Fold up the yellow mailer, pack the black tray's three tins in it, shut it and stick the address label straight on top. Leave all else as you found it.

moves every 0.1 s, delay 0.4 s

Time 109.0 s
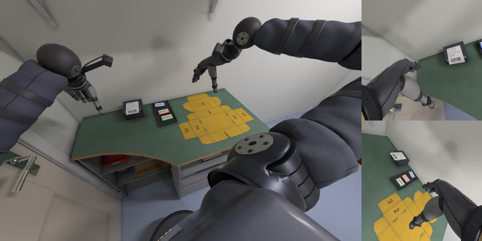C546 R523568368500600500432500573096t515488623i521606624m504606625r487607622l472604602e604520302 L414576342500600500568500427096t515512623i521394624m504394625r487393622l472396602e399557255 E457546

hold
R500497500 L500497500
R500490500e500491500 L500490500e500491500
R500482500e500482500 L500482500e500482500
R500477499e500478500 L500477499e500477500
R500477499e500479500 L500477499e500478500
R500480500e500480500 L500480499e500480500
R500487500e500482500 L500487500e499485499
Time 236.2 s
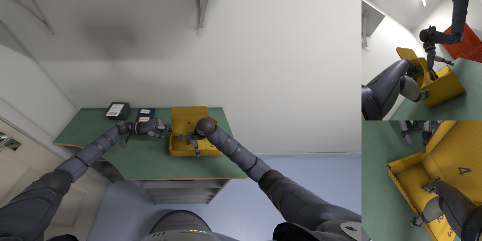C546 R515645332513595472461531587096t515491624i521603625m504602625r487604622l472602603e581617282 L479630345576565505435576496030t515484624i515423626m506457574r490460566l479461559e395606275 E498547

R501493501494496498500 L475501498499499504500
R500476498 L470499486498497514500
R500460493497498499500t500497499i500503499m500503499r500503500l500502499e498487517 L472495475497494524500t500505500i500495500
R503451488500498501500m500488503e510477521 L489490473495490527500t500512500i500489500
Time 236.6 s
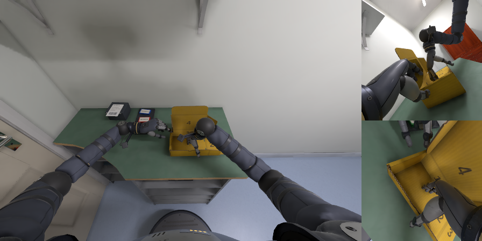C546 R515645332513595472461531587096t515491624i521603625m504602625r487604622l472602603e581617282 L479630345576565505435576496030t515484624i515422626m506457574r490460566l479461559e395606275 E498547

R511454486501496502500m500486503e521474516 L508489478494487525500e473455501
R525472487504491505500m500489502e534484496 L518490484493487521500e484457512
R536489489507487508500 L518491488493488519500t500503500i500499500
R541498488508484509500 L517492488493487519500
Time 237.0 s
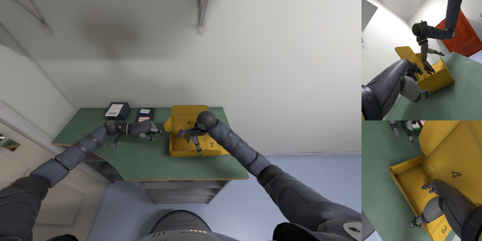C547 R515638330516594469458535584096t515491624i521603625m504622622r487604622l472603603e580614285 L468630340566575506425566492031t515485624i515420626m506457574r490460566l479461559e382598266 E498547

R542500486509483510500 L517492487494486518500e510487522
R544502485509482510500 L519493490494484517500e518498526
R548503485510481511500 L525496496494479515500
R550505487511480512500 L531498503495475511500
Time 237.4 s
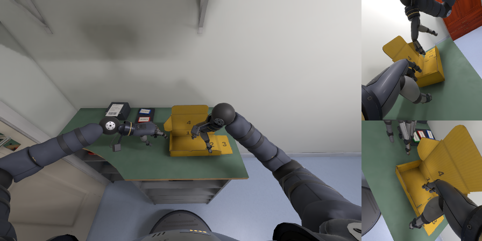C547 R524622325513597477446526580096t515488623i521606624m504607625r487607622l472604602e594607284 L470626331531595506410531470048t515496624i515410626m506457574r490460566l479461559e375580270 E498547

R549509489510479512500e540455438 L535500509498472506500
R547514491509479511500e523466452 L536503512500471502500
R541525497507478510500 L537509514500471500500
R534537502504476509500 L536516518500473500500
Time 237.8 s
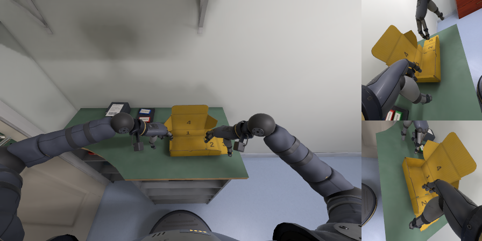C547 R543622320502600493423506564096t515488623i521606624m504607625r487607622l472604602e619599260 L478624327505600501415505447049t515497624i515410626m506457574r490460566l479461559e382577282 E498547

R530543506503475508500 L532528522500478500500
R526542506502476507500 L525537522500485500500
R515526503501485504500 L513527514500492500500
R504509500
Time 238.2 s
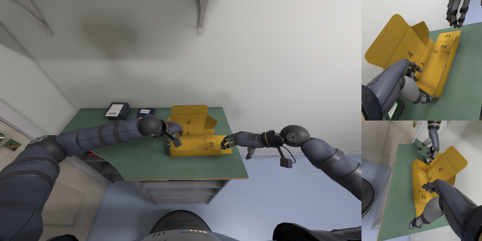C547 R560627317487599504410486540096t515488623i521606624m504607625r487607622l472604602e630586240 L491624331500600500440500420049t515497624i515410626m506457574r490460566l479461559e400585295 E498547

R499500498501499499500
hold
hold
hold
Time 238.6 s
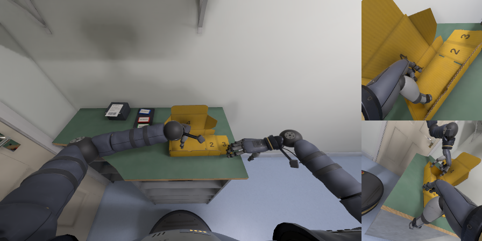C547 R572644318473596501404473506096t515488623i521606624m504607625r487607622l472604602e623597243 L504636339499600499465499406049t515497624i515410626m506457574r490460566l479461559e415593298 E498547

hold
L499500499
L499500498
R500500500
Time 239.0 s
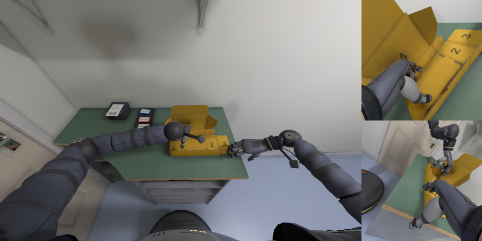C547 R573644318474597502404474505096t515488623i521606624m504607625r487607622l472604602e624597244 L504637340500600500466500406049t515497624i515410626m506457574r490460566l479461559e416593299 E498547

L500500500
hold
hold
hold
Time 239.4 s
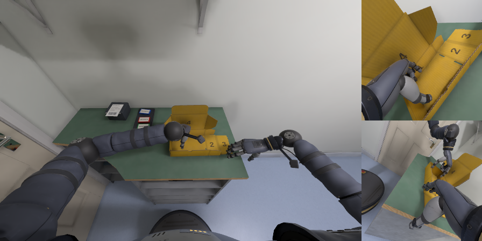C547 R573644318474597502404474505096t515488623i521606624m504607625r487607622l472604602e624597244 L504637339500600500466500406049t515497624i515410626m506457574r490460566l479461559e416593299 E498547

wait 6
Rt504502501i500502499
Rt529520503i501510496m500507499r500502499
Rt554550492i503526485m500517496r499512496l498504498
Rt554577471i505533478m500534487r497520491l494510493
Rt520587455i505527478m500534483r496531480l491515487
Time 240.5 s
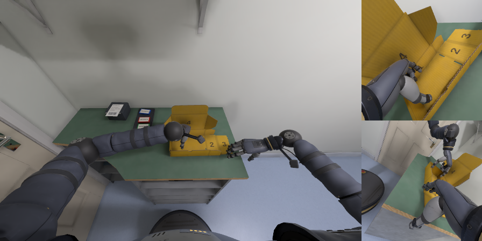C547 R573645318474597502404474505096t515488623i521606624m504607625r487607622l472604602e624597244 L504637339500600500466499406049t515497624i515410626m506457574r490460566l479461559e416593299 E498547

Rt488568460m500521487r496524483l491515486
Rt479538477i501505494m500510491l494511488
Rt491510494i500499501m500506494r499503497l497503496
Rt495498505i501492508m500485511r500494505l499501499
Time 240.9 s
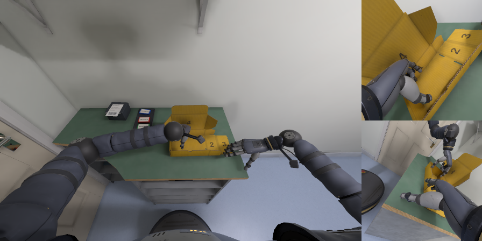C547 R573645318474597502404474505070t577550607i525634607m504635617r485623615l468611598e624597244 L504637339500600500465499406049t515497624i515410626m506457574r490460566l479461559e416593299 E498547

Rt492489513i502481516m501426519r503451522l501483513
Rt483485516i502477517m501394484r506406500l509440515
Rt474483512i502482511m501417445r507408454l517418485
Rt481488506i501490505m500465447r505450438l514439456
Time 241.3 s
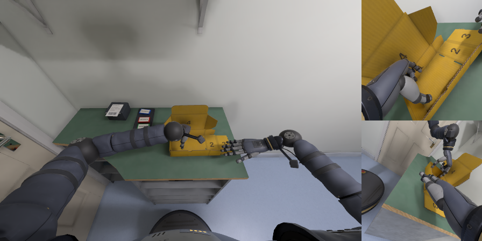C547 R573645318474597502404474505031t561600576i527642599m504651605r482642601l461622587e624597244 L504637339500600500465499406049t515497624i515410626m506457574r490460566l479461559e416593298 E498547

Rt489496500i500492504l510477457
Rt498497501i499494503m500500493l503498480
Rt500498501m500501494r500500497l501500494
Rl501500497 L500507501
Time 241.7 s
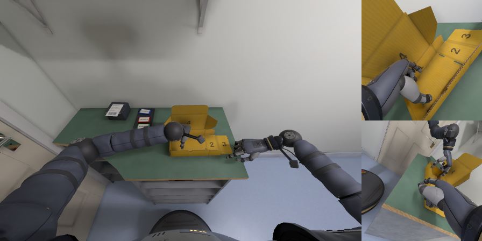C547 R573645318474597502404474505000t538583594i529617618m505540580r490538583l472545590e624597244 L504637339500600500465499406049t515497624i515410626m506457574r490460566l479461559e416593298 E498547

Rt500498500r500500499 L500522503
R496503504 L499531504e501510494
R486509512l500501499 L499529504e501508495
R477513517 L500522503
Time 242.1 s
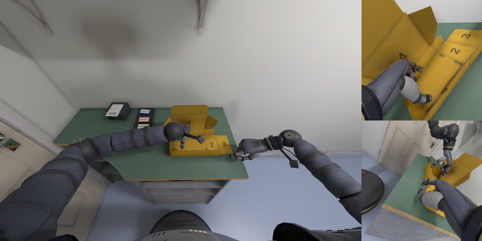C547 R573645318474597502404474505000t533579595i529610621m505540565r490537559l478536557e624597244 L504637339500600500465500406049t515497624i515410626m506457574r490460566l479461559e416593299 E498547

R474511516 L500517501
R479506517l500501499 L499513499
R487501523 Li501498500
R491499528 Li501498500
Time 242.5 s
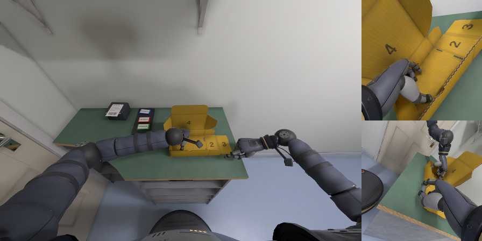C547 R569647322474597502404474505000t533578594i529610621m505540564r490537559l478537555e622599246 L503649341499600499465499406049t515497624i515410626m506457574r490460566l479461559e416597297 E498547

R488500528 Li501498500
R482501524 Li501497500
R477503518
R474505512
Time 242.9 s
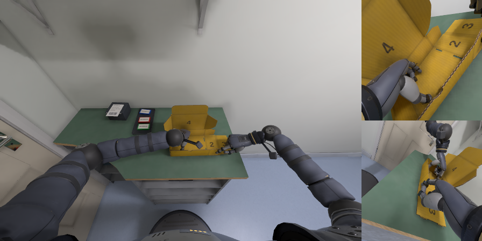C547 R561649331474597502404474505000t533578594i529610621m505540564r490537559l478538554e616605256 L504649342500600501465501406048t515497624i514411625m506457574r490460566l479461559e417598297 E498547

R473506504i499501500 Li502496500
R473506496 Lt501500501
R475507489
R481506488 Li502495500
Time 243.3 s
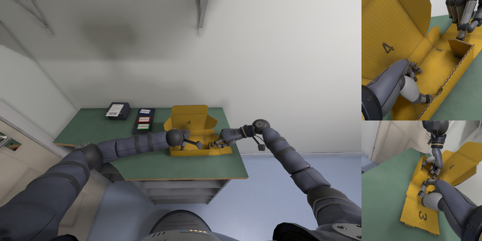C547 R553650339474597501404474505000t533578595i529609621m505540564r490537559l478538554e609608265 L504649342500600501466501406048t515497624i514411625m506457574r490460566l479461559e417598297 E498547

R491503493
Ri501501500
hold
hold
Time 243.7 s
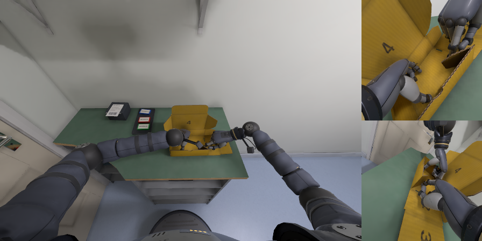C547 R541652336474597502404474505000t533578594i528609622m505540564r490537559l478538554e605612265 L504649342500600500466500406048t515497625i515411625m506457574r490460566l479461559e417598297 E498547

Ri501502499
R500501502
hold
Lt500498500i500502500
Lt500493500i500508500m501500498r500500498l500500499
Ri501500500 Lt500488500i500513500m501500497r500500497l500500497
Lt501489500i501510500m500500497r500500497
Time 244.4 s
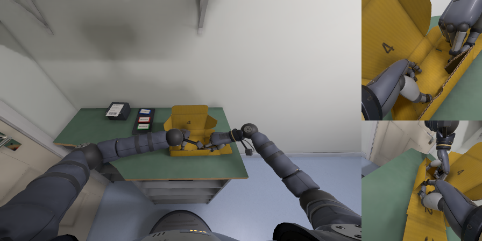C547 R540652335474597502404474505000t533578595i529611621m505540564r490537559l478538554e605612264 L504649342500600500466500406048t515497625i516410625m506457574r490460566l479461559e417598297 E498547

Lt501491501i501507501m500500497r500500497l501500497
Lt501493501i501505501m500500497r500500497
Lt501495500i501503500m500500497r500500497l500500498
R500501502 Lt501496500r500499498l500499499
Ri501500500 Lt501497500i501502500r500499500
R500502502 Li500501501m500500501r500499501l500500501
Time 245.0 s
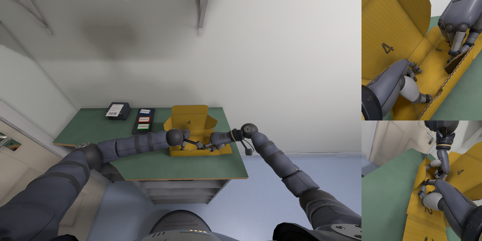C547 R540652335474597502404474505000t533578595i529611621m505540564r490537559l478538554e605612264 L504649342500600500465500406048t514497624i515411625m506456571r490460563l479461556e417598297 E498547

Ri500499500 Lt501497501m500500502r500500502l500501502
Lm500500503r500500502
R501501503 Lt501498500r500500502l500500502
R509500510
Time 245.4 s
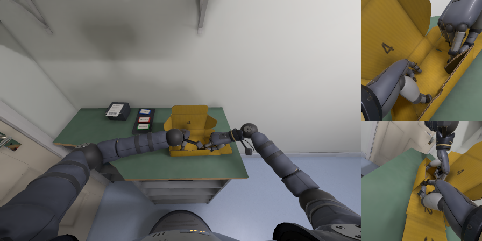C547 R540652335474597502404474505000t533578595i529611621m505540564r490537559l478538554e605612264 L504649342500600500465500406048t514497624i515411625m506456568r490459560l479460555e417598297 E498547

R518500518 L497513499t501496500i501503500
R525500516 Li501502500l501500500
R529500509 Lt501497501m500500499r500500499
R534498508500503500500 Li500501500
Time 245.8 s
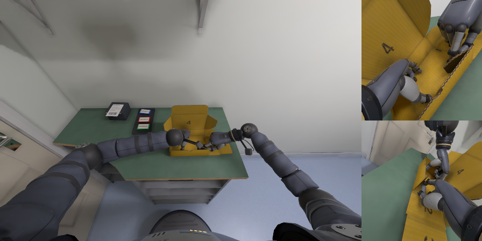C547 R541653336474597502404474505000t533578594i529610621m505540564r490537559l478538554e605612264 L504649342501600500465501406048t514497624i514411626m506456571r490459563l478460557e417598297 E498547

R536494511500506500500 Lt500498500m500500501r499500500
R535493519504510499500 Lm500500501r500500501
R531493528509513498500
R524494535510514497500 Li501500501m500500501l500500501
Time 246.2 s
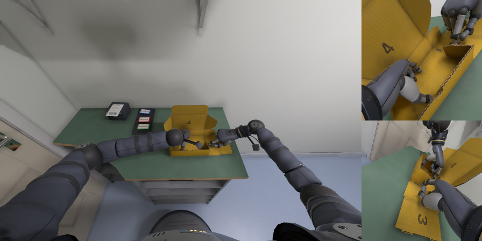C547 R552652341474597502404474506000t533578594i529609621m505540564r490537559l478538554e606610267 L504649342501600500465501406048t515497624i515411625m506456571r490459563l479460557e417598297 E498547

R516494540510513498500 Lr500500501
R501497537507510499500
R488501529502507499500 Lt501499501
R480506512500504499500
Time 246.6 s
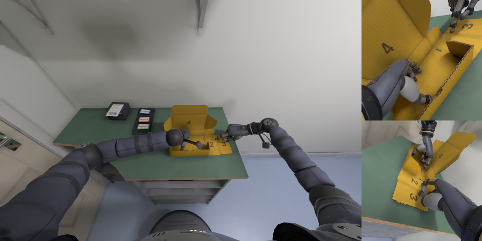C547 R566649350477596514405474519000t533578595i529610621m505540564r490537559l478538554e610607265 L504649342501600500465501406048t514497624i514411625m506456571r490459564l479460557e417598297 E498547

R479507495e500504493
R484505480
R492501473500501500500 Lt500498500
R491501472500503500500 Lt500496500i500502500
